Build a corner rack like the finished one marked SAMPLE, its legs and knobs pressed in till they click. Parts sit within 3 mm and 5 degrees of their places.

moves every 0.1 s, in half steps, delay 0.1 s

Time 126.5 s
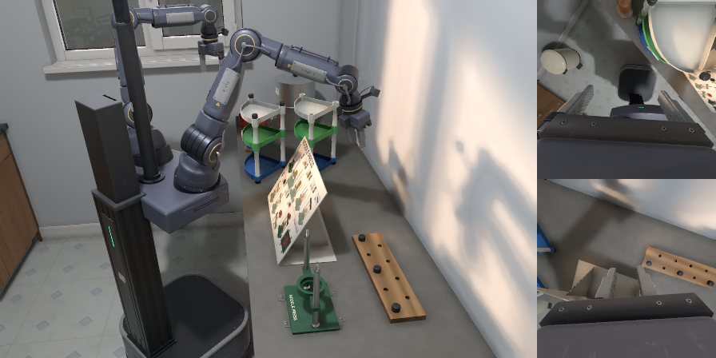C529 R568650572523596513549501413034e481570580 L437624695500600500572500431110e365564666

hold
hold
hold
hold
hold
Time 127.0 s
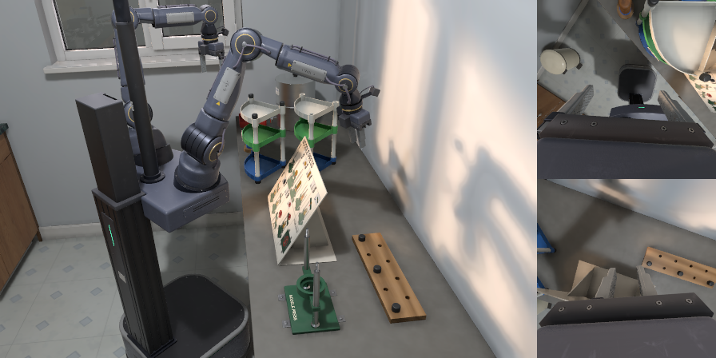C529 R568651573523597513549500413034e481570580 L437624696500600500572500431110e364564666

R500514476502500498512
R502530450502500496500
R504546430504498494500
R504554422504496494500
R504560414504496492500
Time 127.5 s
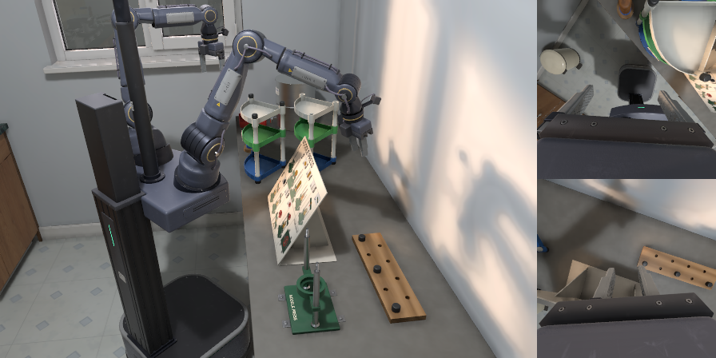C529 R569656565525596515550500413045e484571577 L437624696500600500572500431110e364564666

R504562414502494492500
R504564414502494494500
R506566416504494494500
R506566420504494492500e552546464
R504568418504494492500
